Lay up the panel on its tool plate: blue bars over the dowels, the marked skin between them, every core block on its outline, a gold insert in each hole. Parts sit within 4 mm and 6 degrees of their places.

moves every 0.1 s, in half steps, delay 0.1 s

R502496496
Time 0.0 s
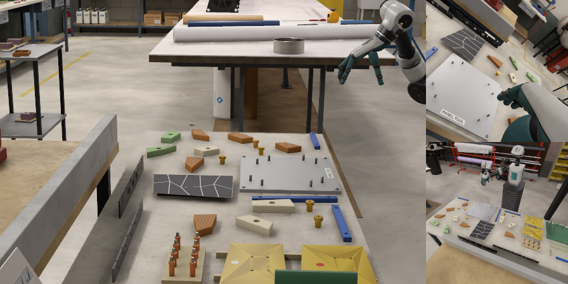C516 R615600779500600500401500512096t515488623i521606624m504606625r487607622l472604602e676610813

hold
Ri501500500r500489501l500498501
R500496497i502500500m501500500r500458494l502476507
Ri502500500m502500500r502437467l506446496
Rm502500500r503449447l507439468
Rr502477457l505461455
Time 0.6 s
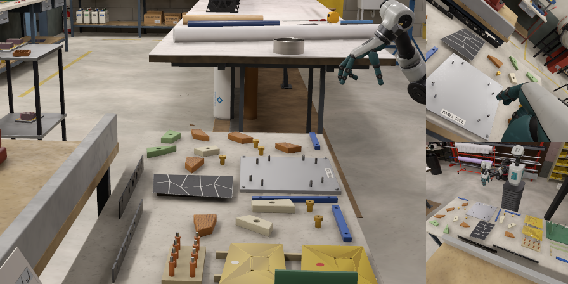C516 R615600779500600500401500512096t515488623i523605624m506606625r489543590l477550597e676610813

Rl501489465
Rl500500486
Rr500500498l501500496
Rr500500498l501500498
R501498494r500500498l501500498
R500498493497500502500r500500498
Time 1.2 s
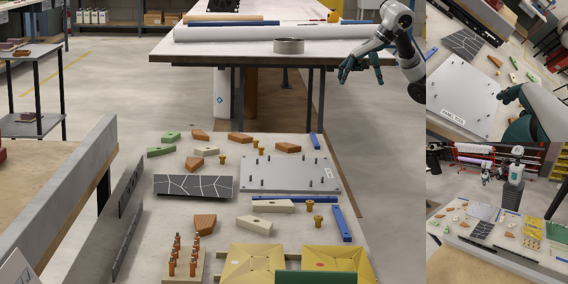C516 R615600779500600500401500512096t515488623i523606624m506606625r490539569l479538562e676610813

R498498490494500502500l500500499
R498498487492500503500r500500498
R497500482488498504500r500501499l500501499
R495500479486498505500r500501499
R496500476482498505500
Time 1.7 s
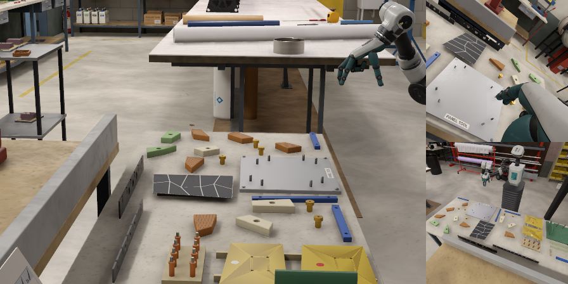C516 R614601776498600493401499511096t515488623i523606624m506606625r490540567l479539560e678610814

R495498472479500505500
R495498469475500506500
R495496465473500507500
R495496462469500505500
R497492461465502505500
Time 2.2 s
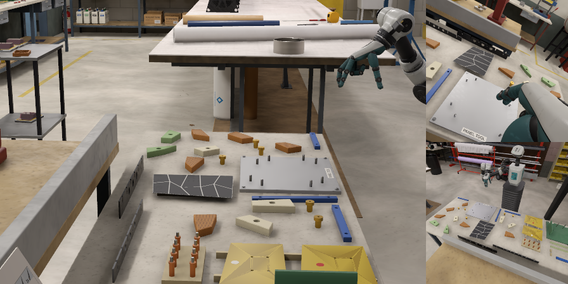C516 R612601768493596473401496511096t515488623i523606624m506606625r490540567l479539560e683611815

R496488459461502503500
R497484458456504504500
R497478458452504502500
R500474458448506500500
R500468461443508496500
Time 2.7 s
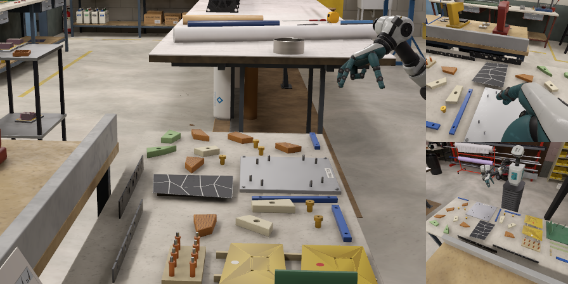C516 R611598759490583445401498515096t515488623i523606624m506606625r490540567l479539560e688611817

R498462465441510495500
R495456472437512493500
R492450479434514490500
R489446488430516488500
R484444499428518487500
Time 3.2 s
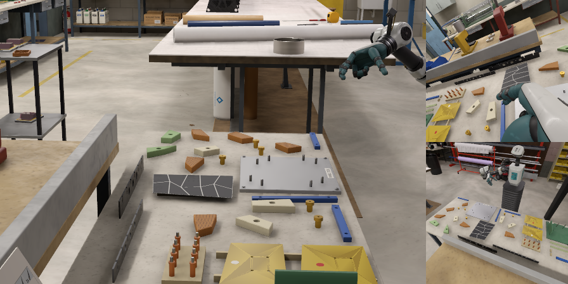C516 R609586750486540409404515522096t515488623i523606624m506606625r490540567l479539560e698610820

R481442511424520485500
R476442524421522482500
R469444539420524480500
R462450554419528479500
R458460569418530477500
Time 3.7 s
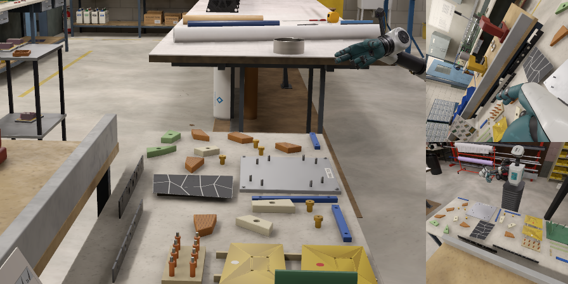C516 R603571756469480407412543520096t515488623i523606624m506606625r490540567l479539560e706605822

R454470584415534476500
R454484598416536478500
R455496610419540479500
R460510624419542479500
R465516635422548484500e514486502
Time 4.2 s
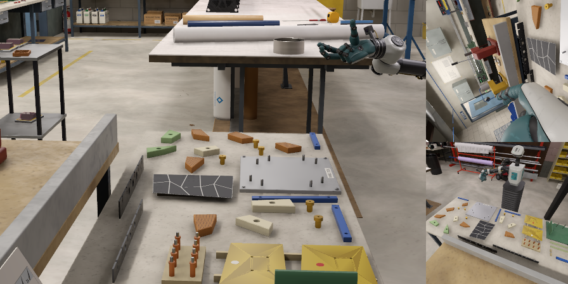C516 R592565779441439447426567506096t515488623i523606624m506606625r490540567l479539560e711600824

R474524648426554488500e512496499
R485538657433558491500
R499538669438562495500e504514495
R515552678441566493500e501526492
R529566685441570490500e496536488
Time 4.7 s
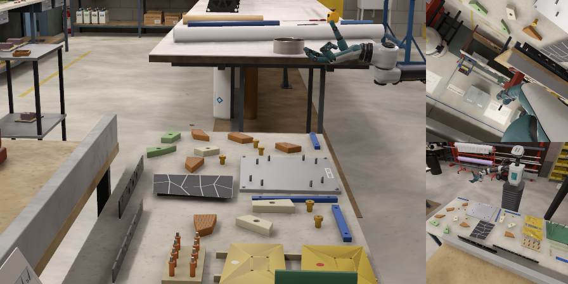C516 R587574825428436528432573494096t515488623i523606624m506606625r490540567l479539560e713600824

R544576684439570489500e489540488
R556582691429572496500e480546485
R560576683423568508500
R557568658422560521500
R549560629425554528500
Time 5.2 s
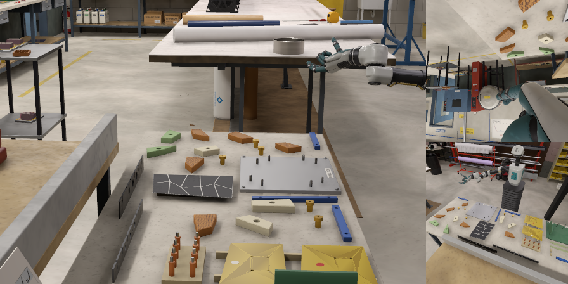C516 R600595874462474589430570490096t515488623i523606624m506606625r490540567l479539560e708609821

R542560602429550531500
R533566575430544529500
R525568553432538528500
R514570534436534528500
R505568518438532526500
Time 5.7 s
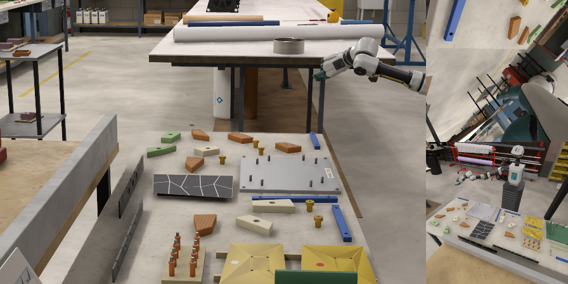C516 R611615896499529596410542487096t515488623i523606624m506606625r490540567l479539560e696614817

R496568501438530524500
R489560488442526521500
R484556477445522519500
R479548471448518520500
R475542464451516517500
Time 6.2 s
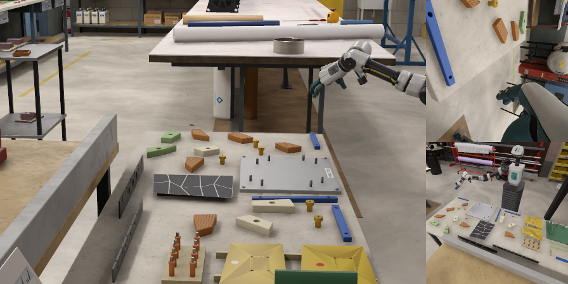C516 R609634894509573568402519493096t515488623i523606624m506606625r490540567l479539560e684614814

R474534460454514515500
R473526458459512512500
R474518460464510511500
R474514460468508510500
R478510464471506508500
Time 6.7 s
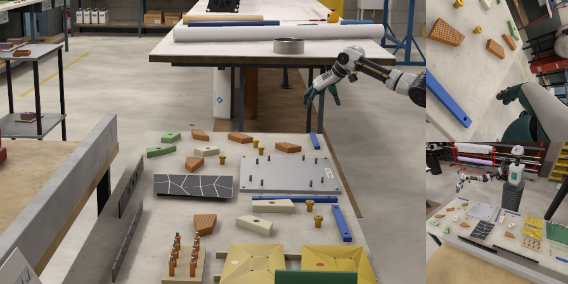C516 R602642885506592539400506499096t515488623i523606624m506606625r490540567l479539560e676612812

R481508467476506507500
R485502472479504505500
R488500476483504504500
R492498481488502504500
R497500485
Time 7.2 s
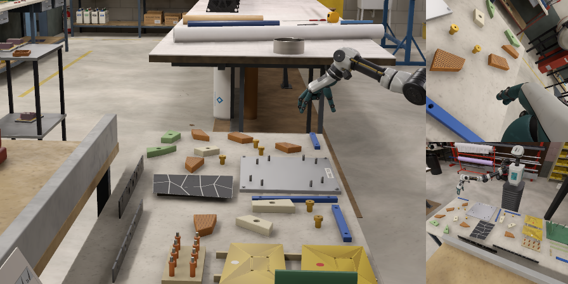C516 R596645877502598519400501503096t515488623i523606624m506606625r490540567l479539560e671610810

R500496493498500501500
hold
hold
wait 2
R504496495
R505494494
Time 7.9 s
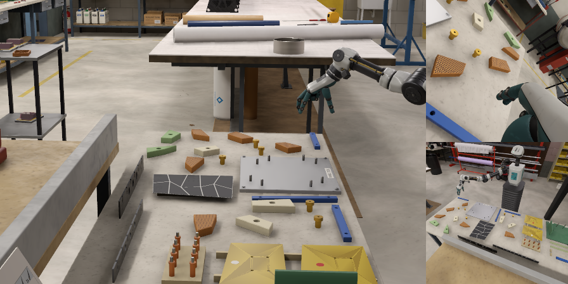C516 R595646876501599516400500503096t515488623i523606624m506606625r490540567l479539560e671610810

R507492493
R505490494
hold
hold
hold
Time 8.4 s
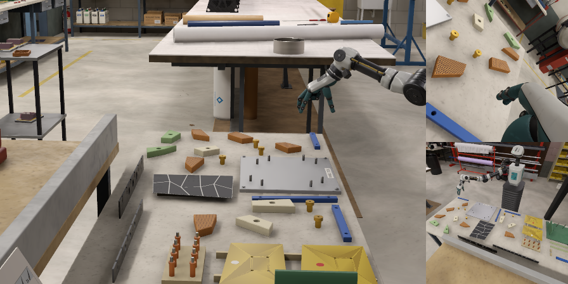C516 R596645875501599516400500503096t515488623i523606624m506606625r490540567l479539560e672610810

R503512498t500506501i500490501m500493500
R503530498t500512501i500485501m500488500
R504552495498500501500t500513501i501487500m500488500
R502558496t500513500i501489500m500488500
R502558496500500500500t500512500i500488500m500488500
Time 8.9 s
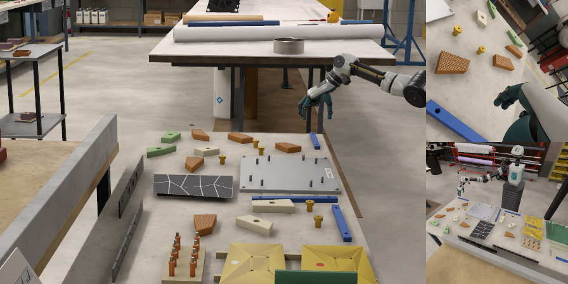C516 R596653875500599515400500503077t515500624i524590625m506594625r490540567l479539560e672612810

R502546496t500513500i500487500m500488500
R504524495t500513500i500488500m500488500
Rt500511500i500493500m500488500
Rt500509500i500495500m500490500
Rt500502500i500496500m500495500
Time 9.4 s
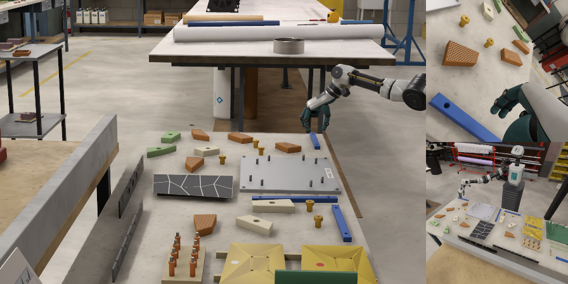C516 R596661875501599515400500503038t515520624i524573625m506573625r490540567l479539560e671614808

Rt500503500m500497500
Rr500500499
R502506496t500501500
R500522497t500501500
R499536496
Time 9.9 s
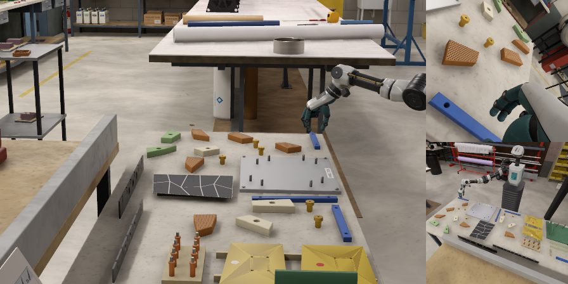C516 R596663875501599515400500503033t515522624i524570625m506570625r490540566l479539560e670614808

R499540496
R502534496
R504528495
R505514497
R504504495
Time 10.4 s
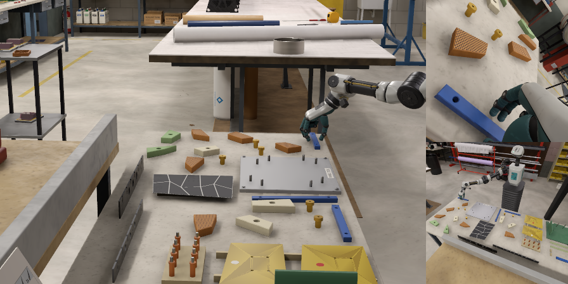C516 R595673876501599515400500503033t515523624i524570625m506570625r490540566l479539560e665611806

hold
Rt500503500i500498500m500497500
R505496494t500505500i500495500m500495500
Rt500505500m500495500
R505498494t500505500i500495500m500495500
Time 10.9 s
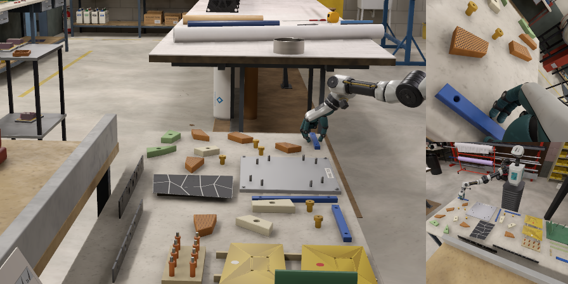C516 R595673876500599515400500503024t515527624i524566625m506566625r490540566l479539560e665611806

Rt500505500i500495500m500495500
Rt500504500i500495500m500495500
Rt500499500i500494500m500495500
Ri500494500m500500499
Rt500506499i499498499m500498499
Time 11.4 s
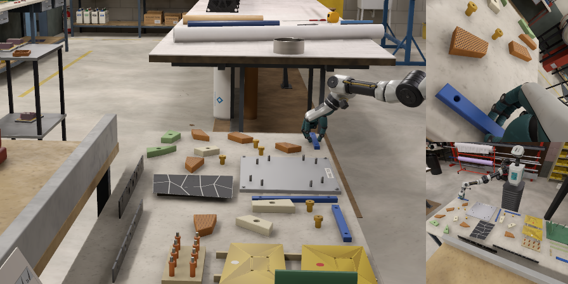C516 R595672876500599515400500504018t515528625i524561626m506561626r490540566l479539560e665611805

Rt501512497i499498498m500497498r500501498l500500498
Rt501516496i499497498m500494498r500500497l501500497
Rr500500497
Rt501512497i499495499r500500497l501501497
Rr500500497
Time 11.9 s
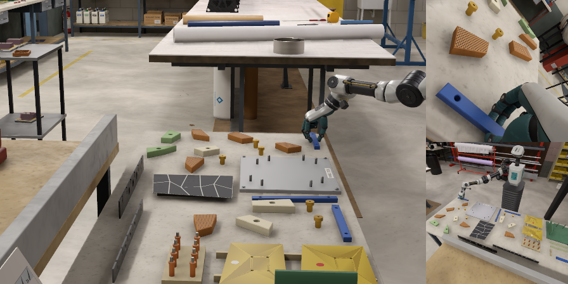C516 R595673876500599515400500503016t515531624i524562625m506561625r490540562l479539557e665611805

Rr500500497l500500498
Rr500500497l500500498
R505492494
R505478494r500501497l500501498
R505462489501494502500
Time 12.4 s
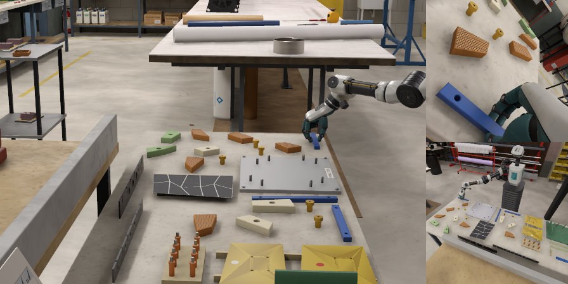C516 R595672875501599515400500503016t515531625i523562626m506561625r490540559l479540554e665611806

R506444474501482502500
R509442454500470500500r500501499l500501498
R512456440500462500500
R511472436500456500500
R510484434498454501500r499501499
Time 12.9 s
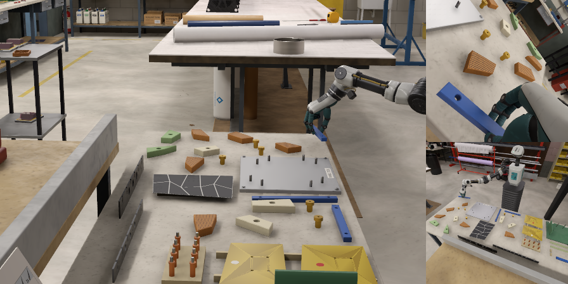C516 R596662865497599516402500478016t515531625i523562626m506561625r490542557l478541551e678618809

R507488434498454501500
R509494433497454500500
R508494438499456498500
R508494448500462500500
R506494459500472500500
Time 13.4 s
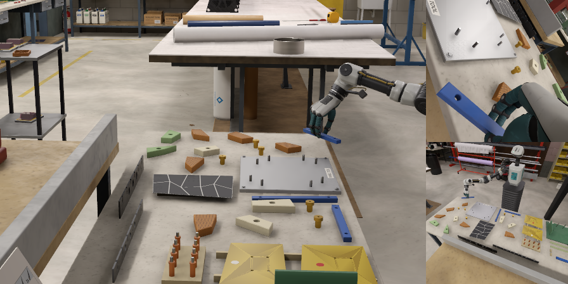C516 R597661850492599513417501444016t515531625i523562626m506561625r490542556l478542551e682620810

R506494477498484501500
R503494490
hold
hold
hold
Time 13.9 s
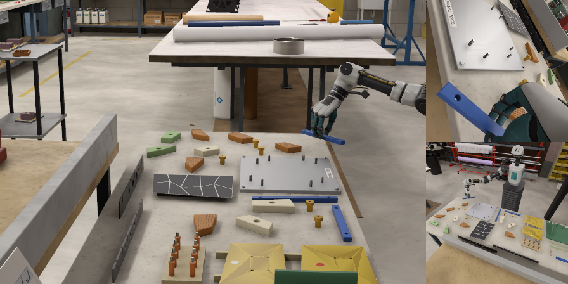C516 R598661848490599512422500438016t515531625i523562626m506561625r490542556l478542551e682620810

hold
B500500501
B498499507
B494497517
B490494530
B486492541
B483490550
